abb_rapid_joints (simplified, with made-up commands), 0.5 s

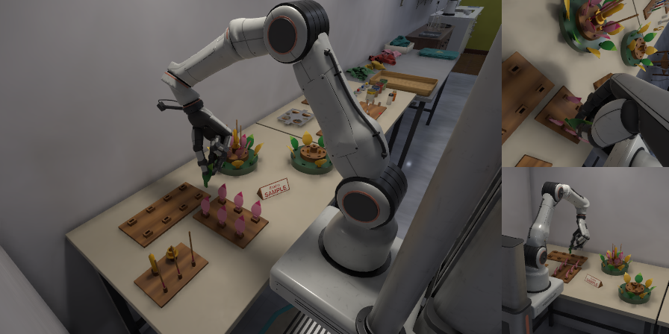R joints -2 30 89 -39 102 52, 548 32 170, -42 48 -77, -9 -86 -49, 0, tips 21 55 176, 33 75 178, 9 74 178, -14 61 79, -31 59 72. Torso joints 551. Base. Camera -41 508 698, 53 -62 -57, -76 -65 -1
MoveAbsJ [-1.8,29.7,88.9,-38.8,102.3,52.5], v10, fine, tool0;
g_MoveTo 0.0;
Set_thumb [21.4,55.1,176.2];
Set_index [33.0,75.3,177.9];
Set_middle [8.7,74.1,177.8];
Set_ring [-14.0,61.0,79.2];
Set_little [-31.2,59.5,71.9];
Set_torso [551.3];
Set_base [0.0,0.0,0.0];

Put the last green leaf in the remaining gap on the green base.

MoveAbsJ [13.3,23.6,98.3,-28.9,100.0,74.2], v200, fine, tool0;
g_MoveTo 0.4;
Set_thumb [21.4,65.1,173.2];
Set_index [32.0,71.0,176.3];
Set_middle [8.3,68.6,175.2];
Set_ring [-14.2,61.3,79.0];
Set_little [-30.5,59.0,72.6];
